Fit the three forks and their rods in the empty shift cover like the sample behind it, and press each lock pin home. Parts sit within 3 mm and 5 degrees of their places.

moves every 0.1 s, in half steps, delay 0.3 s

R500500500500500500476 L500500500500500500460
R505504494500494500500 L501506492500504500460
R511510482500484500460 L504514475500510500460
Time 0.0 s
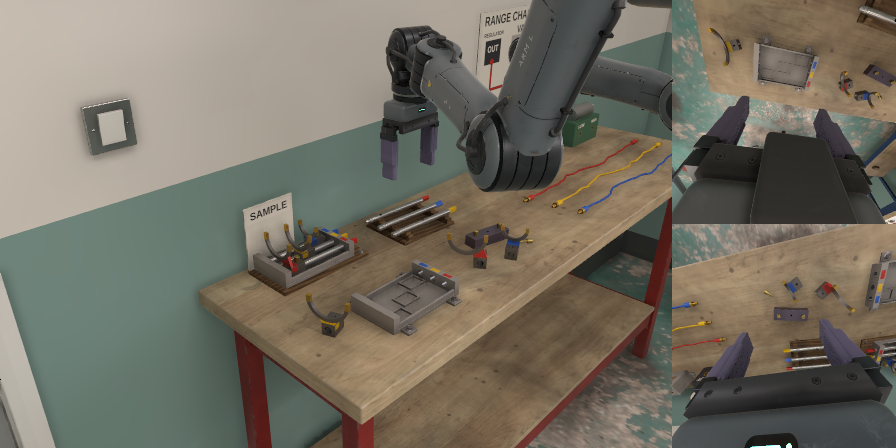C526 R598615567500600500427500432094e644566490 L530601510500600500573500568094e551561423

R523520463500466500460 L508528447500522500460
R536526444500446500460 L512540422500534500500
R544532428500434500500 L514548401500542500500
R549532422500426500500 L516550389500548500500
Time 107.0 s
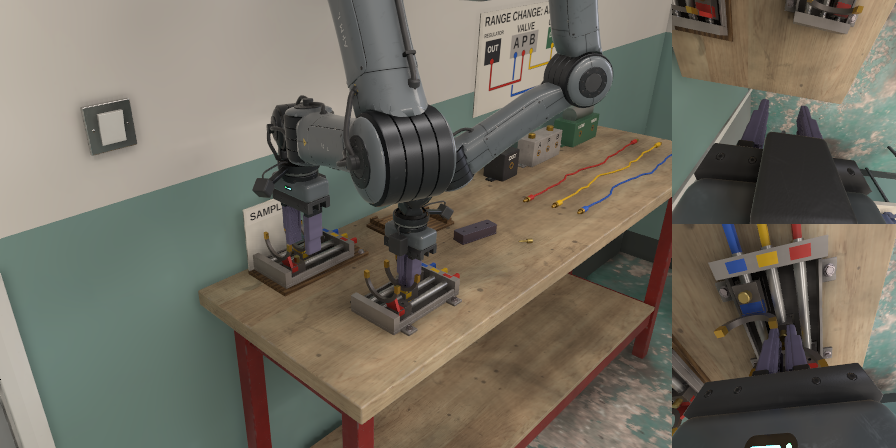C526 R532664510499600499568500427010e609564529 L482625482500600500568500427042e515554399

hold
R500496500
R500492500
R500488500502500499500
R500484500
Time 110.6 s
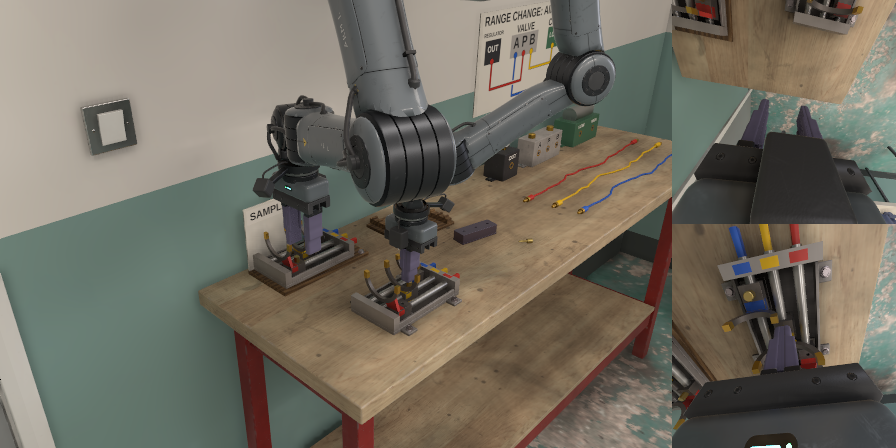C526 R532660511500600500568500427000e611564530 L482625482500600501568500427042e515554399

hold
hold
R500498500
R500488500
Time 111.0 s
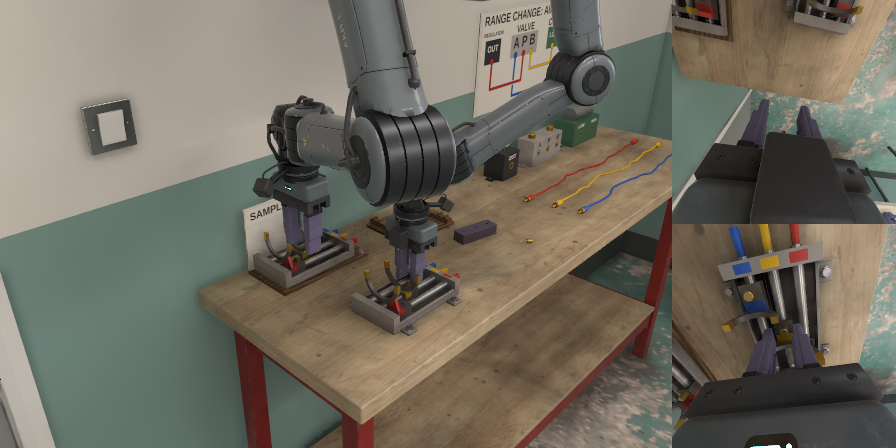C526 R532660511500600500568500427026e611564530 L482625482500600501568500427042e515554399

R501476502
R505458504500502500500
R516444511500504500500
R537448527500510500500
R560462545500516500500
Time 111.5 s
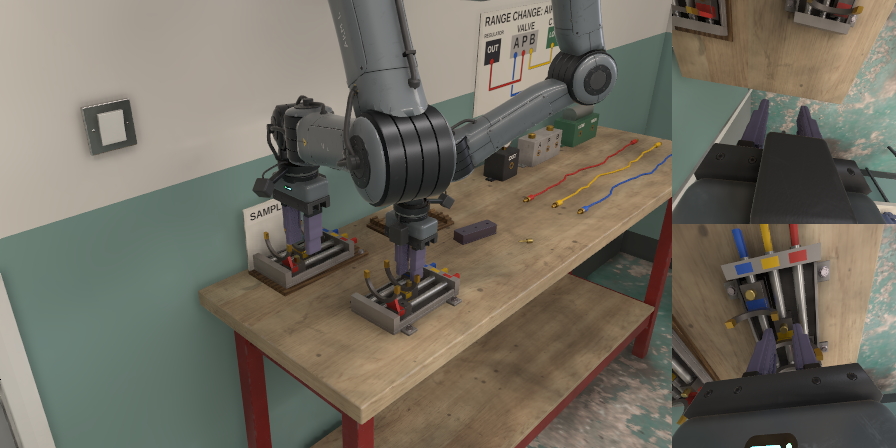C526 R532657511500600500568500427026e612564531 L482625482500600501568500427042e515554399

R583482558500520500500e585460477
R594496567500524500500e588452458
R599502571500526500500e579450452
R599504574500526500500e564452448
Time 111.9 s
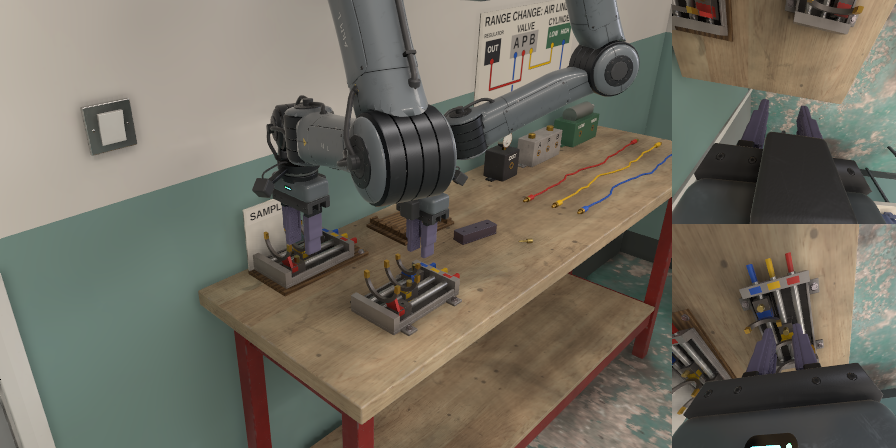C526 R540646516500600500563500422026e624559532 L482625483500600501568500427042e515554399

R599506574500528500500e550456446
R599508574500528503500
R599510574501526502500
R599510574500526500500
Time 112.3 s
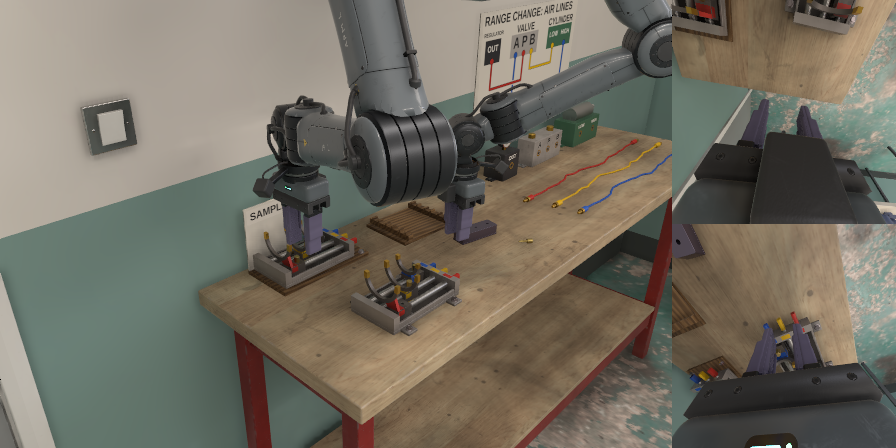C526 R561646532499600499547500412026e641548521 L482625483500600501568500427042e515554399

R596514573500526500500
R596518573500526500500
R597524570500526500500
R591532567501524502500
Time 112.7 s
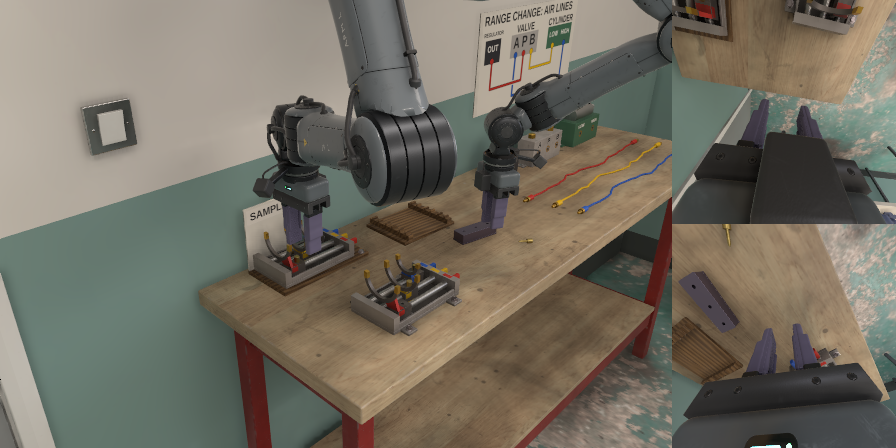C526 R584648548498600499527500404026e647541512 L482625482500600501568500427042e515553399

R577542557501520502500
R558548544500516500500
R532542526500510500500e482520516
R516528511
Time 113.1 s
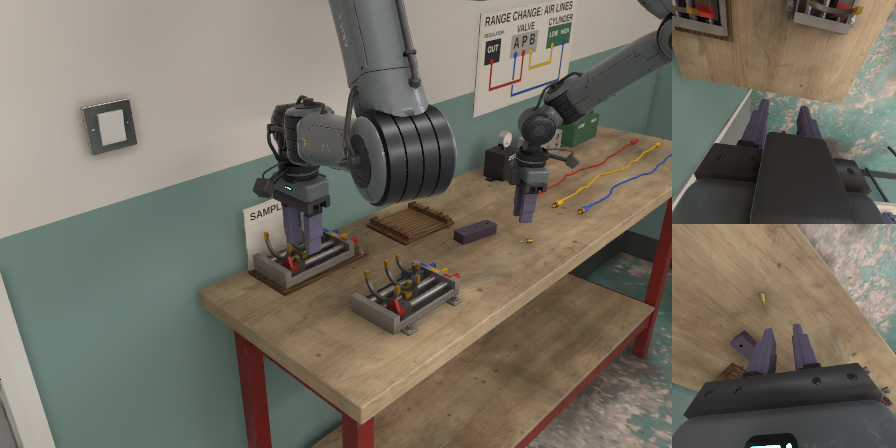C526 R602652562497600499510500400026e649540514 L482625483500600501568500427042e515553399

R507514502
R501504502
hold
hold
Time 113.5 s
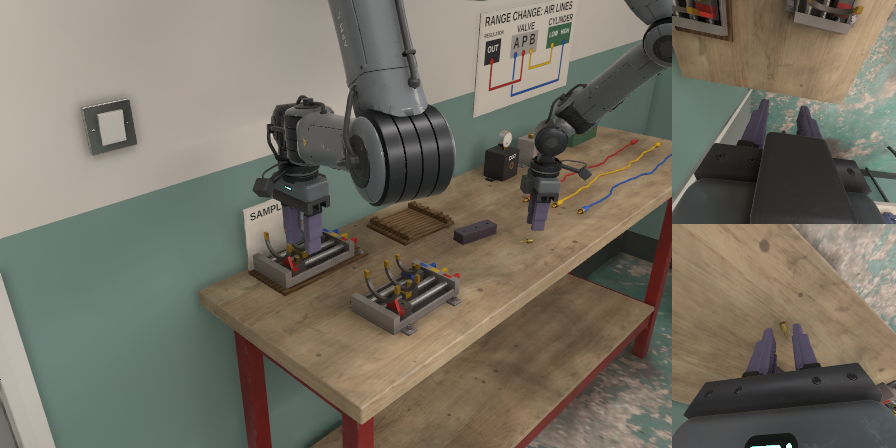C526 R613662570496600500500500400026e646544519 L482625483500600501568500427042e515553399

hold
R501506502500498500500
R503514500500496500500
R501524502500494500500
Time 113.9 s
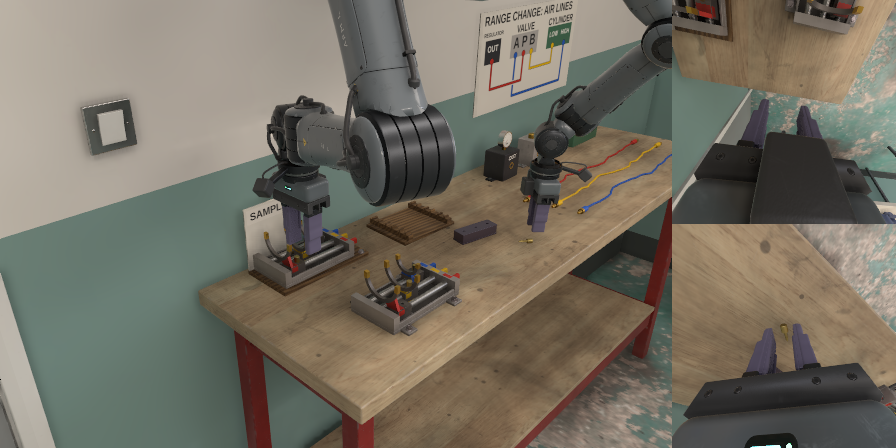C526 R614663570496600500500500400026e645544519 L482625482500600501568500427042e515553399

R501532502500494500500
R500534503500496500500
R500528500
R500518500
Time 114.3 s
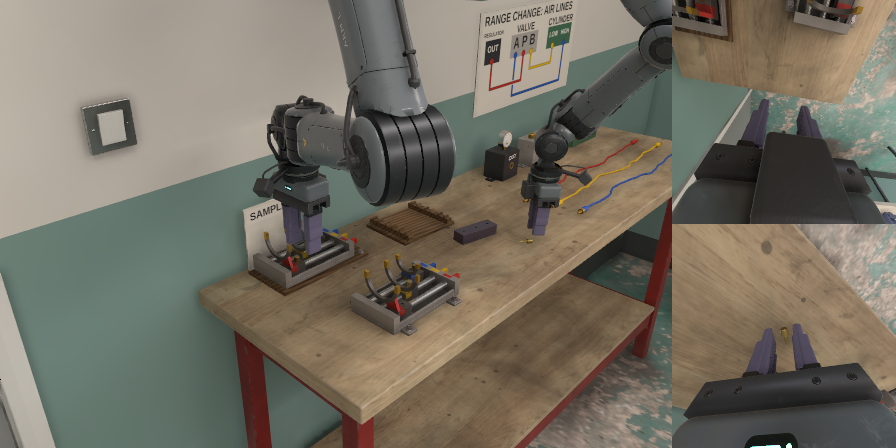C526 R614666570496600500503500400026e644545520 L482625482500600501568500427042e515553399

R500510500
R500506500
hold
hold
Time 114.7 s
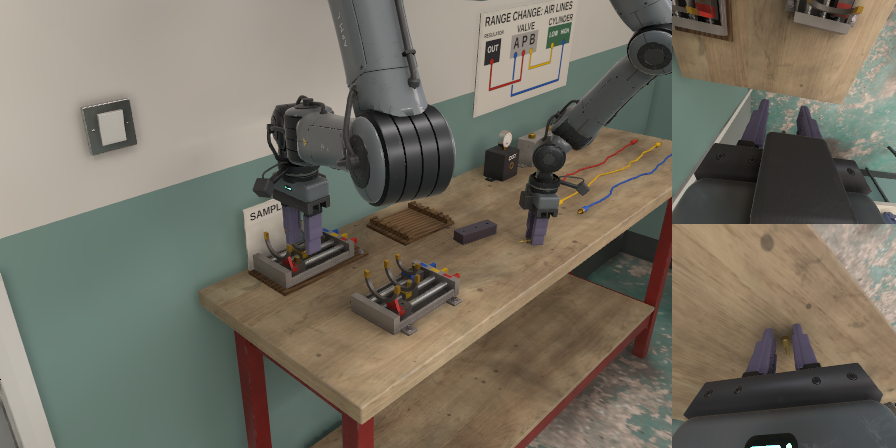C526 R614672571496600500505500400026e642548523 L482625482500600501568500427042e515553399

R500500500500500500474
hold
hold
hold
hold
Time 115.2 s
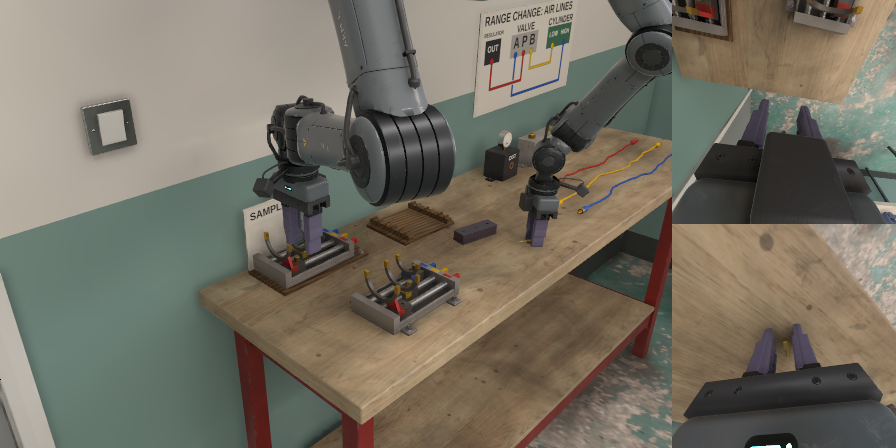C526 R614673571496600500505500400025e641548523 L482625482500600501568500427042e515553399

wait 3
R500484500500498500500
R496464501504496502500
R487432499509488506500
R474404499516476511500e555442460
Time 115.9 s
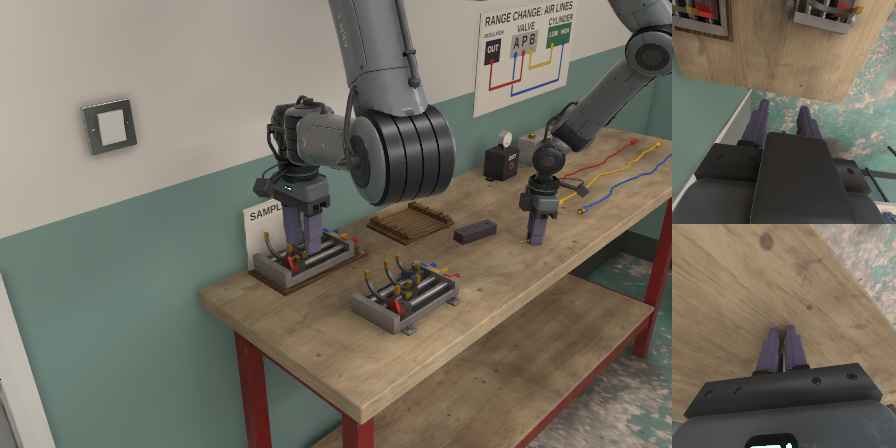C526 R614673571496600500505500400010e641548523 L482625482500600501568500427042e515553399

R458394501529462519500
R442398498541450522500
R433412497550444520500
R429426498557442520500
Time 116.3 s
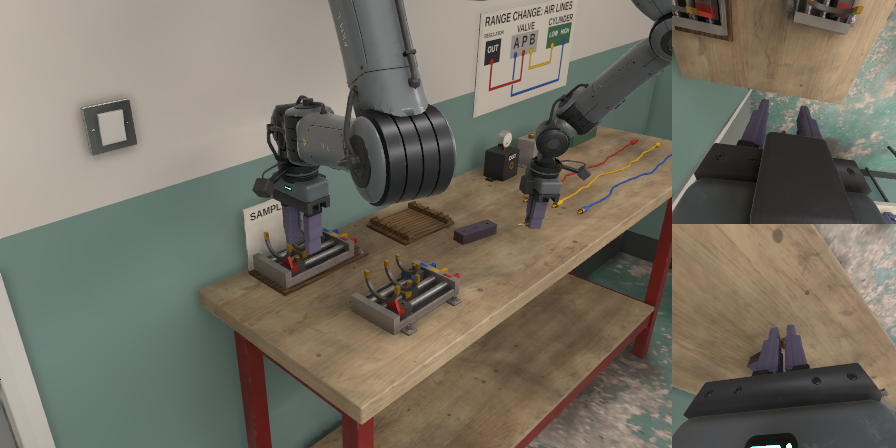C526 R611658571492600506515507401010e650540518 L482625483500600501568500427042e515553399

R429438498563442518500e506470451
R430448497568446512500
R429454498573452508500
R430458497575456504500
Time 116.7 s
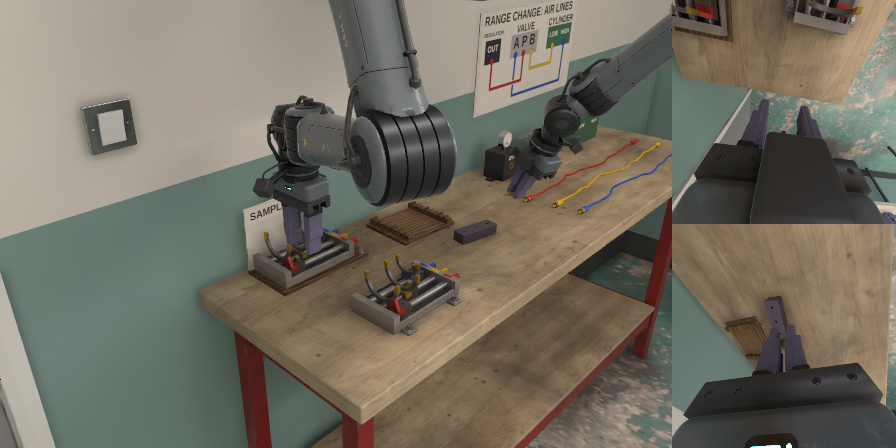C526 R597639570469590532548544424010e659525508 L482625483500600501568500427042e515554399

R432462495578462502500
R434466494580468498500
R434468494584474495500
R434470491584480493500
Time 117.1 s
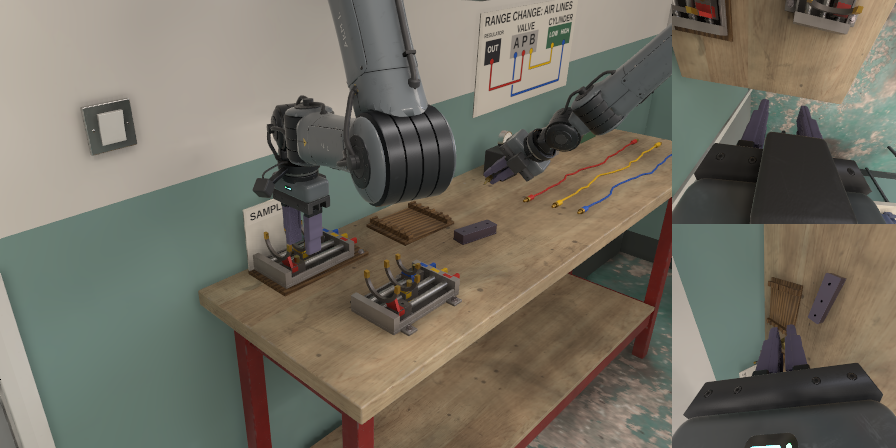C526 R582628570447563557564574479010e656525500 L482625482500600500568500427042e515554399

R432476488580484483500
R429480488573488471500
R429488488563490454500
R431496487552492446500
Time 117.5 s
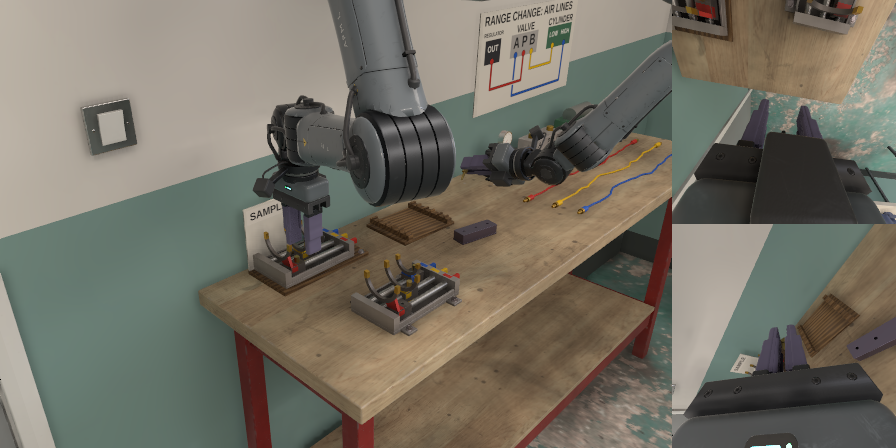C526 R567621568435523572565565539010e646537498 L482625482500600500568500427042e515554399

R447500489540494460500
R465500493529498481500
R483500497515500494500
hold
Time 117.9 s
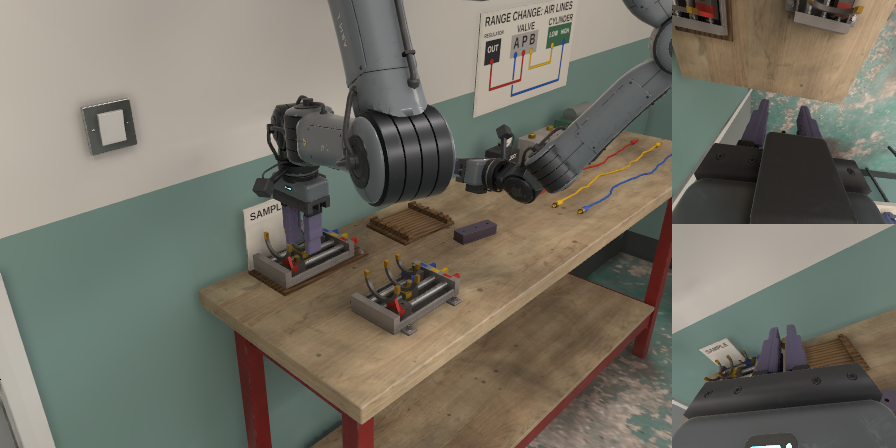C526 R551618565432507573573516566010e638546501 L482625482500600501568500427042e515554399

hold
R502500499
hold
B497505500
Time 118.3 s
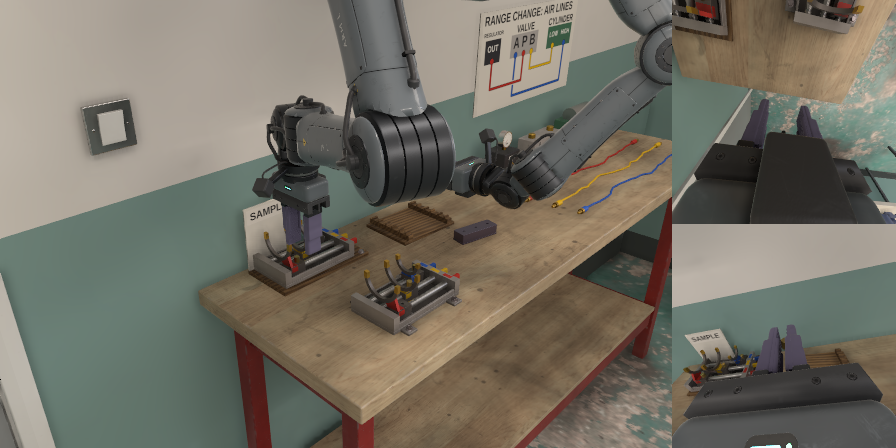C526 R546618564432503574574500568010e635549502 L482625482500600501568500427042e515554399

B491515501
B484526501
B479535501
B475542501
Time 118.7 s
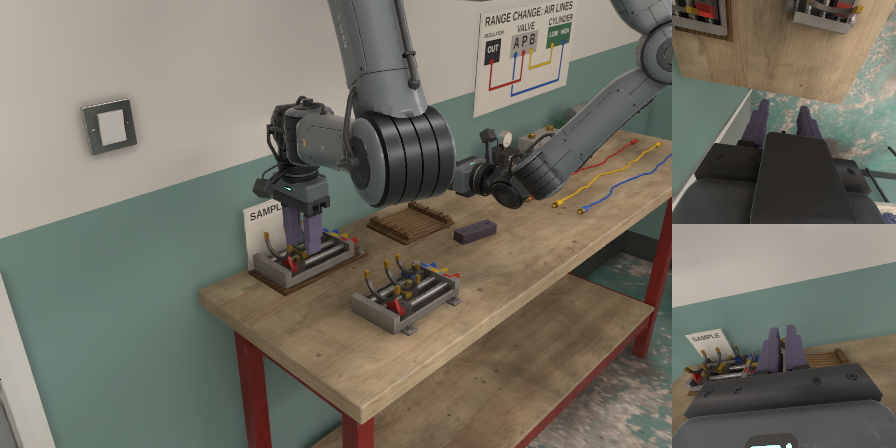C526 R546618563432503573574500568010e635549501 L482625481500600501568500427042e515554399

B471548502
B468552502
B467554502
B468553502
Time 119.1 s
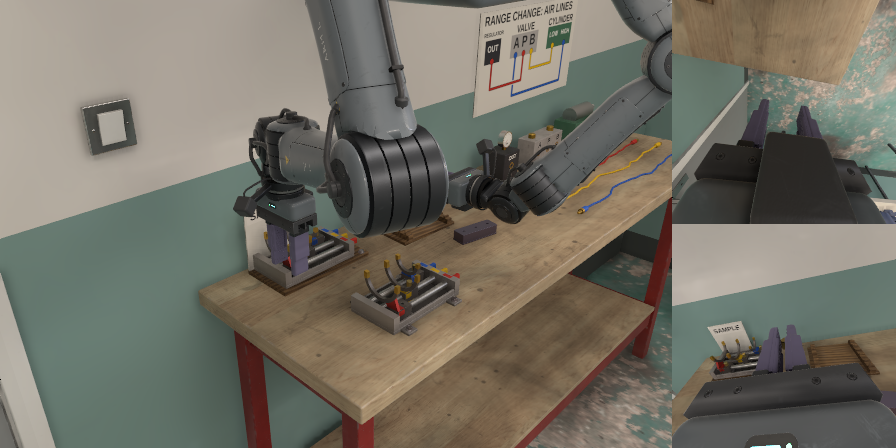C526 R540618544432503573573500568010e630549485 L476625462500600500568500427042e510554382

B470550502
B472546502
B476540502
B481532501
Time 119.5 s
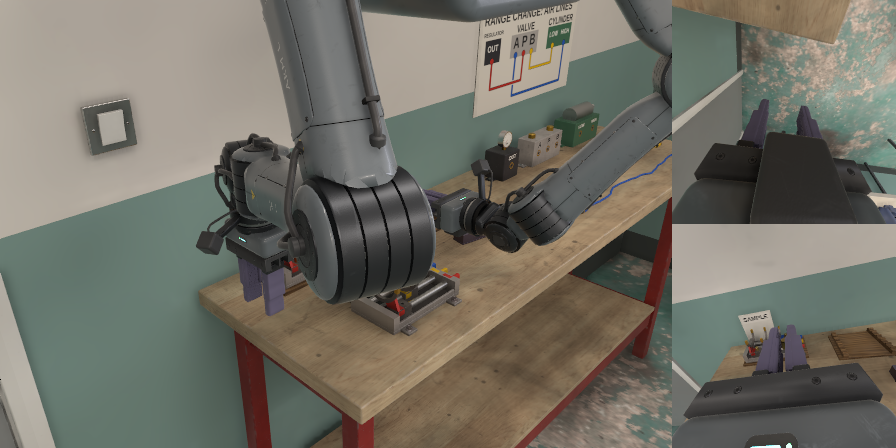C526 R532618517432504573573500569010e622549459 L468625434500600500569500428042e503554355

B486522501
B492512501
hold
hold
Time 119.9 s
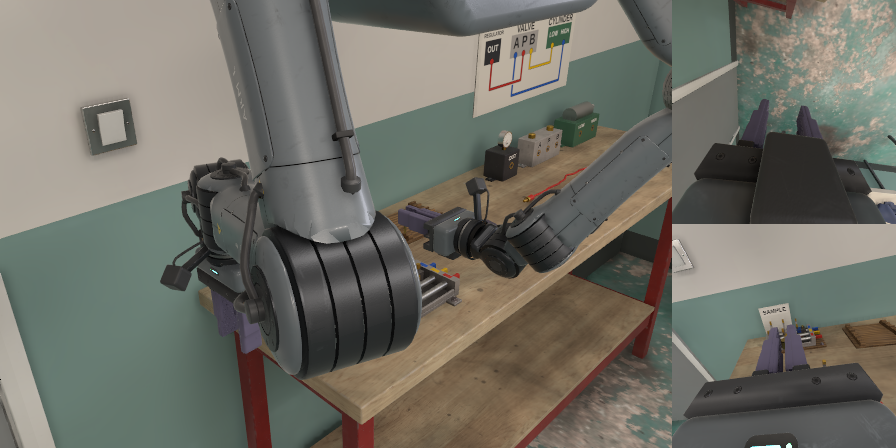C526 R527618499431504573573500569010e616549439 L464625417500600500569500428042e498554334

hold
hold
hold
hold
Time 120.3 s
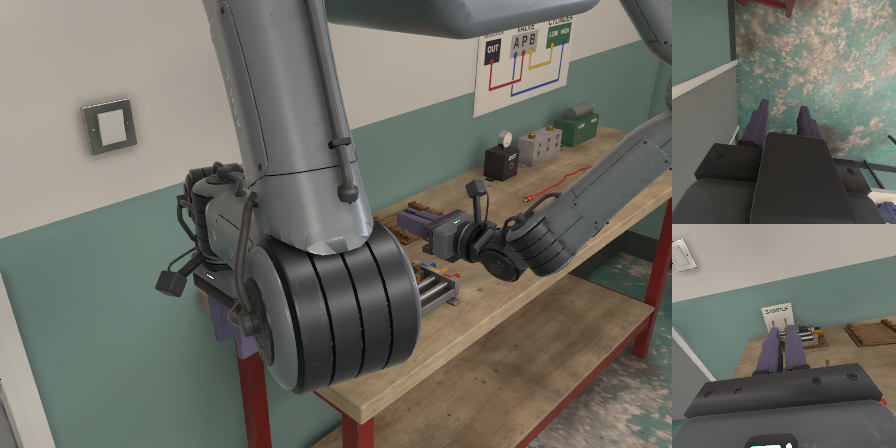C526 R526618497431503572572500569010e615549436 L463625414500600501569500428042e497554331

hold
R500508500e500508500 L500508500e500508500
R500524500e500524500 L500524500e500524500
R500538500e498538501 L500540500e500538500
R500548500e496544501 L500548500e498542501
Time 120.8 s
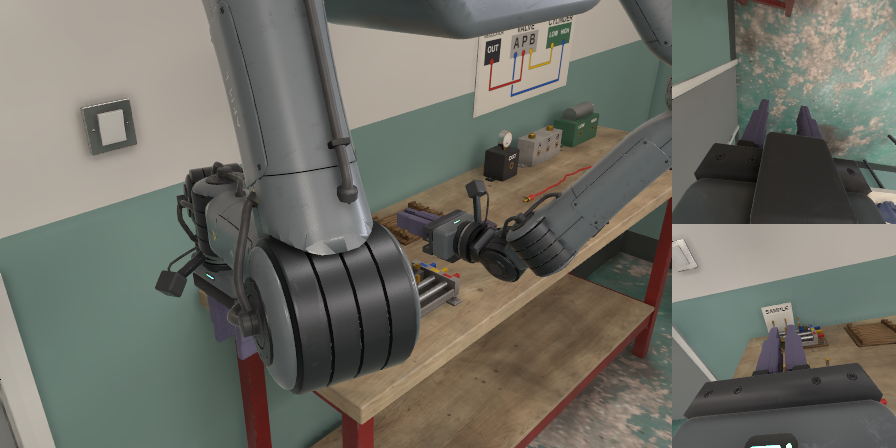C526 R526618496431503572572500569010e616549436 L463625413500600501569500428042e497554331

R500548500e494544499 L500548500e498542501
R500544500e497542500 L500544500e500540500
R500536500e503538500 L500534500e502538499
R500520500e510528500 L500520500e503532498
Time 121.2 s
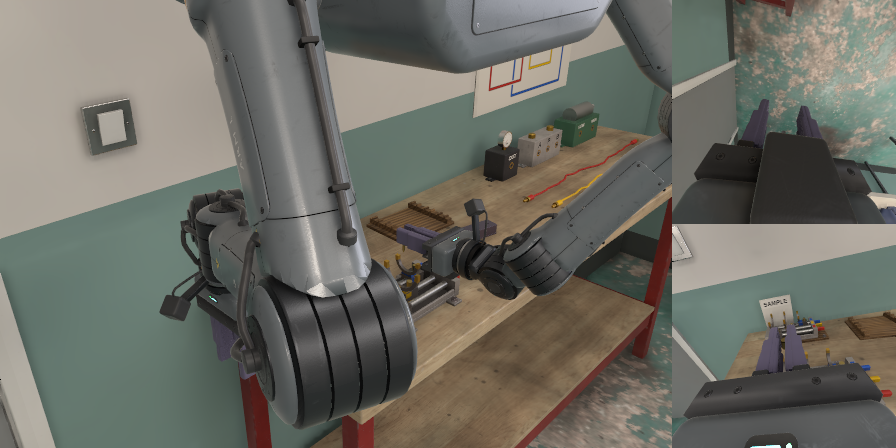C526 R526628496431503572572500569010e615556436 L463634413500600501569500428042e497561331

R500506500
hold
L500500500
hold
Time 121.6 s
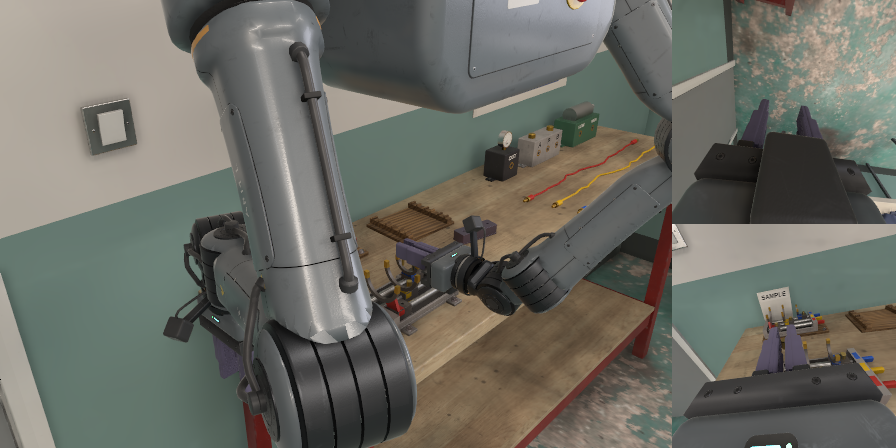C526 R526634496431503572572500569010e615564436 L463641413500600501569500428042e497569331

hold
R500514500
R502532499
R502552499500502500500
R500566500
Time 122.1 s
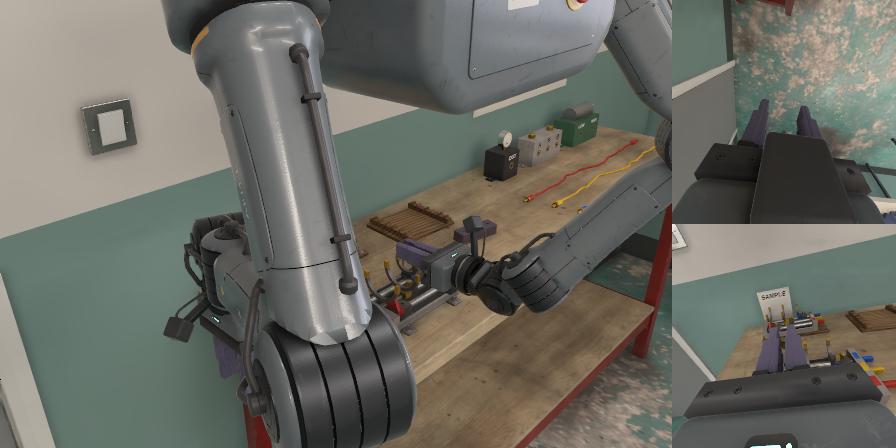C526 R526634496431503572572500569010e616565436 L463641413500600501569500428042e497569331

R500566500
R501556502
R500536500
R500518500
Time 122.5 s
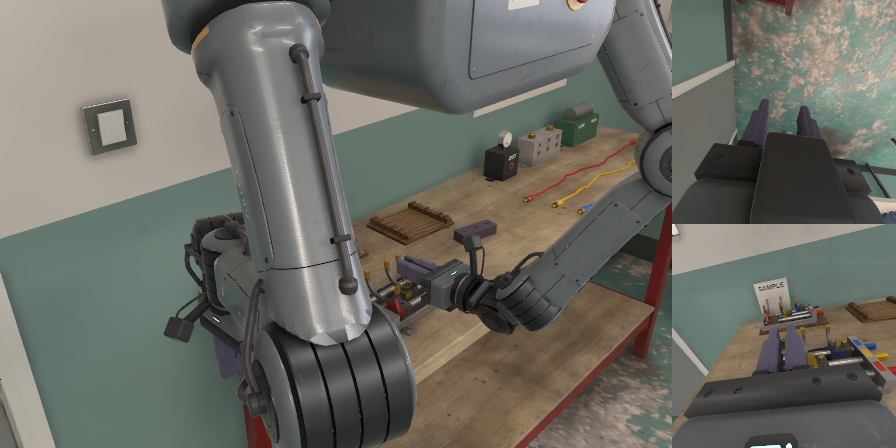C526 R527644496432503573573500568010e607570435 L463641413500600500569500428042e497569331

R500508500
hold
R500500500
hold
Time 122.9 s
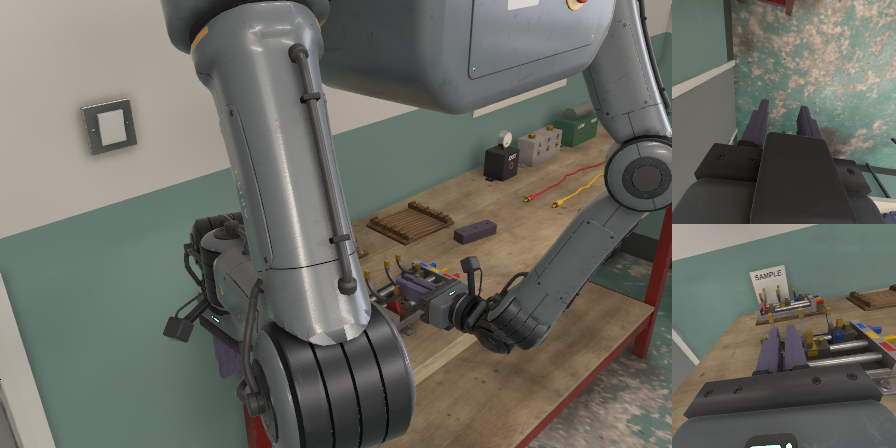C526 R527653496432503573573500568010e599574436 L463641413500600501569500428042e497569331

hold
R500504500
R500508500
R500510500
R500512500
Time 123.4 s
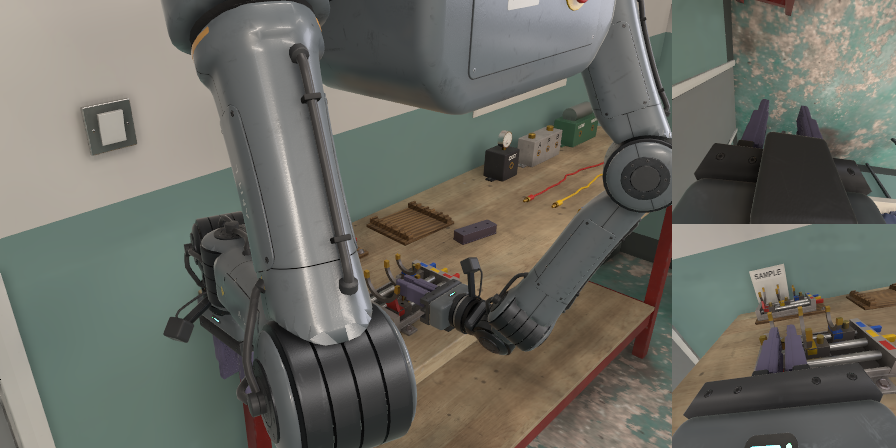C526 R527653496432503573573500568010e599574436 L463641413500600501569500428042e497569331

R500512500
R500508500
R500504500
hold
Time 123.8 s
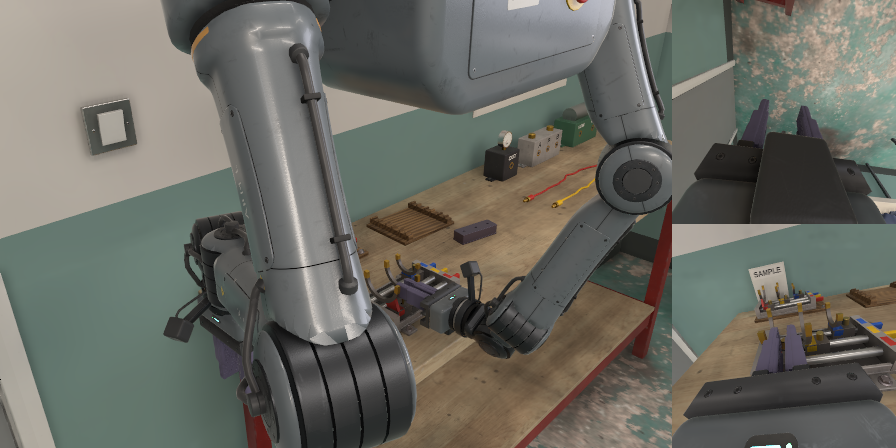C526 R527655496432503573573500568010e597575436 L463641413500600501569500428042e497569331

hold
R500504500
R500508500
R500514500
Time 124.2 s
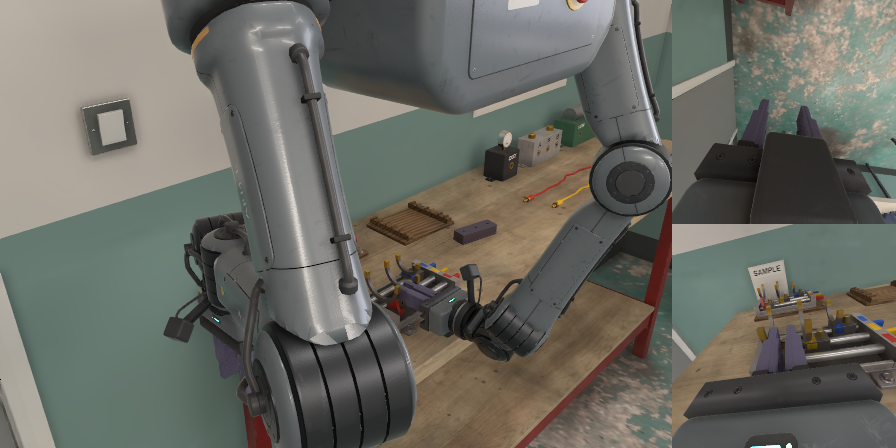C526 R527656496432503573573500568010e595575437 L463641413500600501569500428042e497569331

R500518500
R500518500
R500518500
R502516499
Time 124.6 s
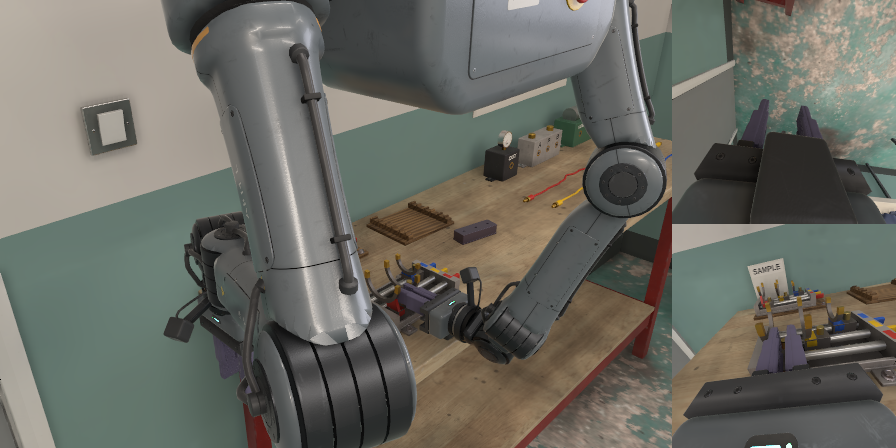C526 R527658496432503573573500568010e593576437 L463641413500600501569500428042e497569331

hold
R502504499
R502500499
hold
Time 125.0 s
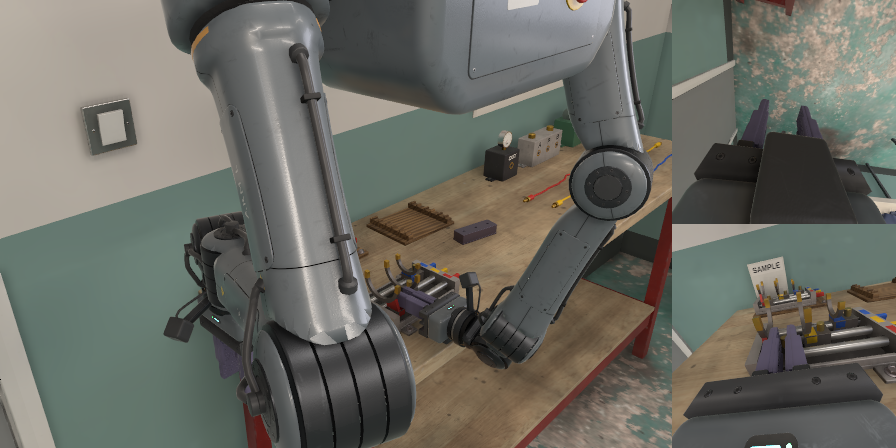C526 R526660496432502573573500568010e590577438 L463641413500600501569500428042e497569331

hold
R502500499500500500510
R502500499500502500507
hold
hold
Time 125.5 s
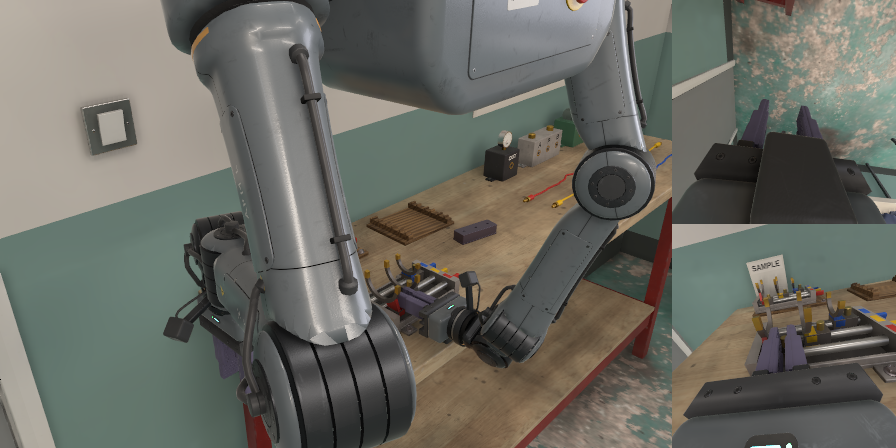C526 R526660496432503573573500568010e591577438 L463641413500600501569500428042e497569331

hold
hold
hold
R500496500
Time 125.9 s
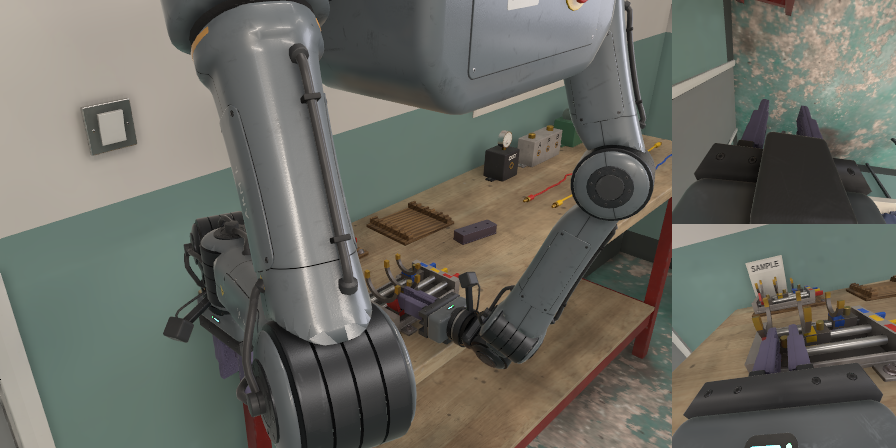C526 R527660496432503574574500568017e590577437 L463641413500600501569500428042e497569331

R500492500
R500488500
R500484500
R500484500
R500488500
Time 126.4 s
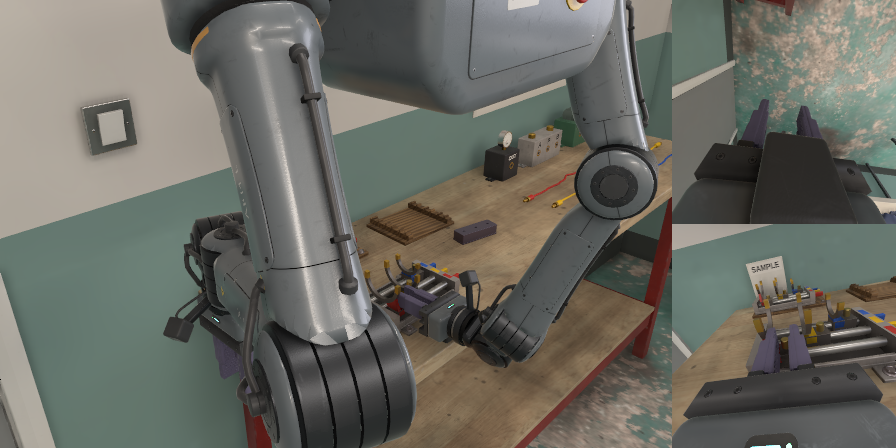C526 R526659496432503574574500568017e591577437 L463641413500600501569500428042e497569331

hold
hold
R500500500500500500482
hold
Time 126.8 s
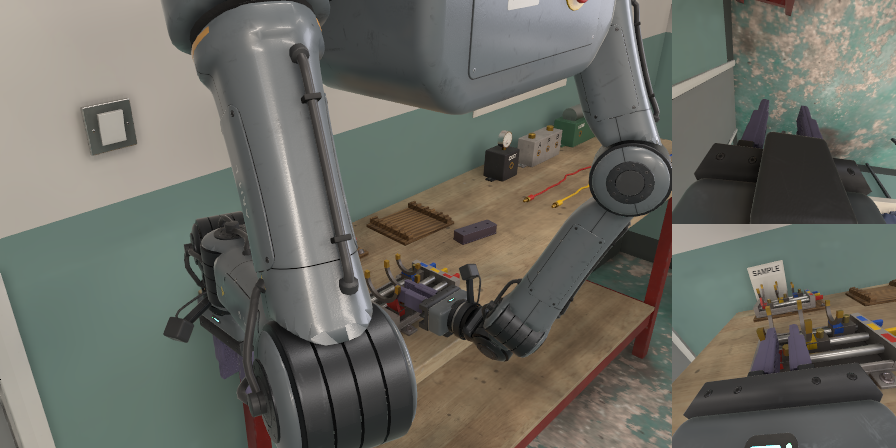C526 R527656496432503574574500568017e595575436 L463641413500600501569500428042e497569331

hold
hold
hold
hold
hold
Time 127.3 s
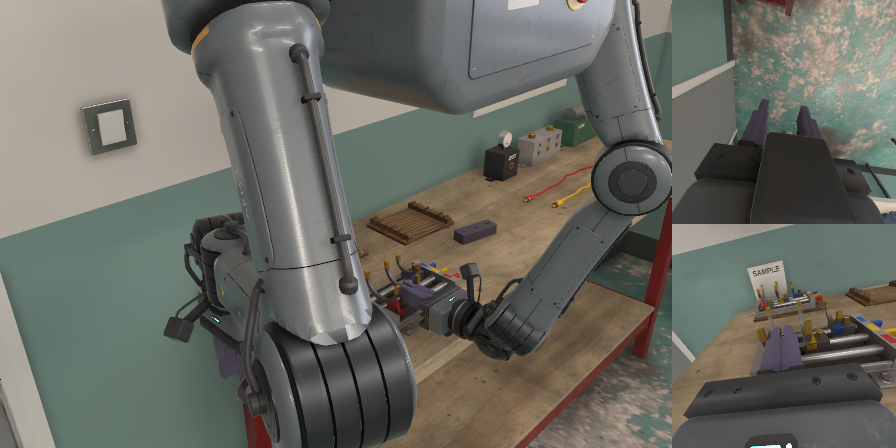C526 R527656496432503574574500568000e596575436 L463641413500600501569500428042e497569331

R500502500
R500506500
R500510500
R500512500
R500514500
R500514500 L500500500
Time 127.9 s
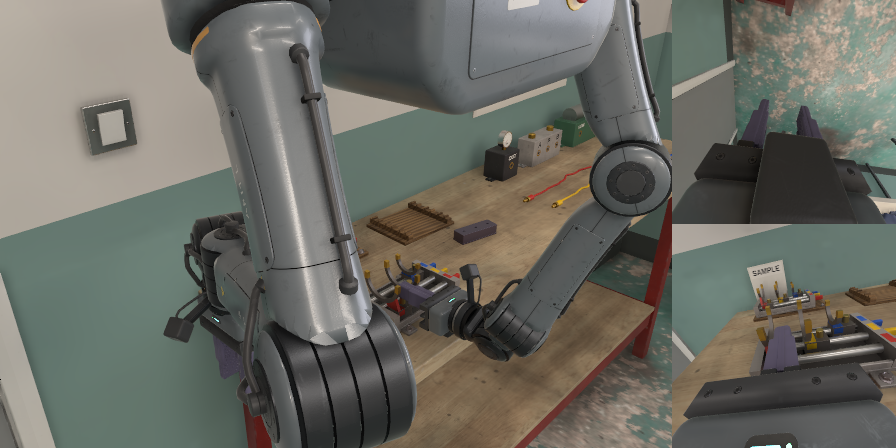C526 R527656496432503574574500568000e595575437 L463641413500600501569500428042e497569331

R502508499
R502502499
R502498499
R502494499
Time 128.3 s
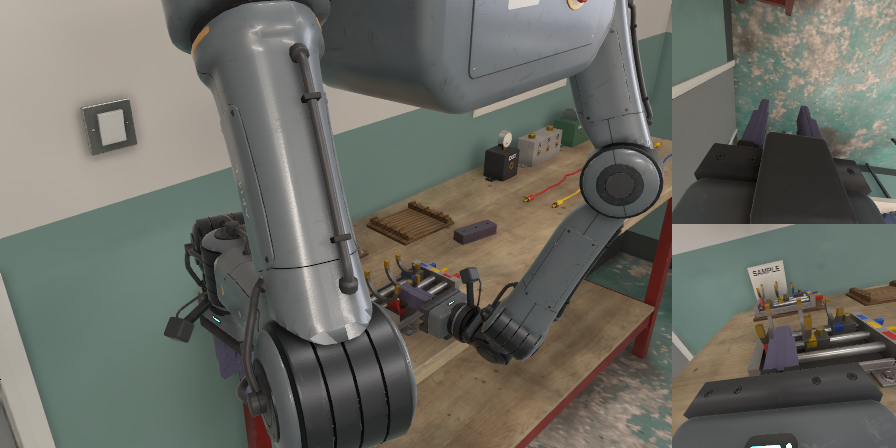C526 R527657496432502573573500568000e592576437 L463641413500600501569500428042e497569331

R500494500
hold
hold
hold
